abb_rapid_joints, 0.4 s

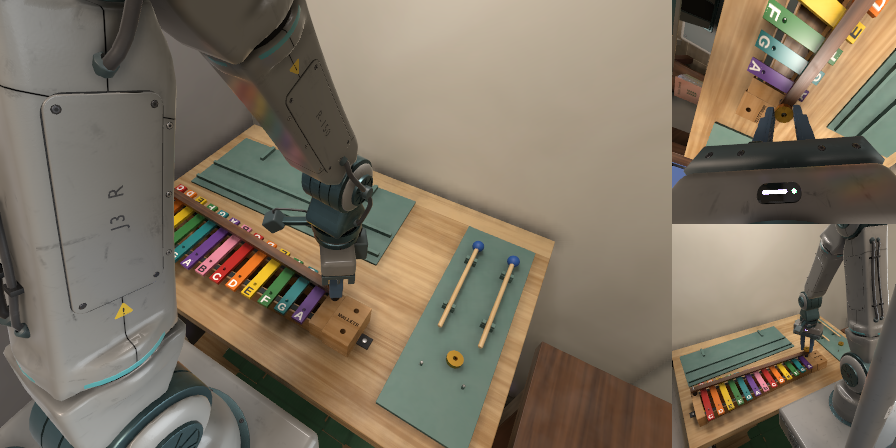R joints 3 13 -1 140 1 27 -131, 371 -24 909, -1 0 -100, 81 59 -1, 26. Torso joints 517. Camera 67 -213 1436, 58 36 -73, 53 -85 1
MoveAbsJ [3.4,13.3,-1.3,140.2,0.9,27.0,-131.4], vmax, fine, tool0;
g_MoveTo 25.9;
Set_torso [517.2];

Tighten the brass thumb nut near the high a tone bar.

MoveAbsJ [-6.1,13.6,-11.3,140.2,5.5,27.2,-86.0], vmax, fine, tool0;
g_MoveTo 17.4;
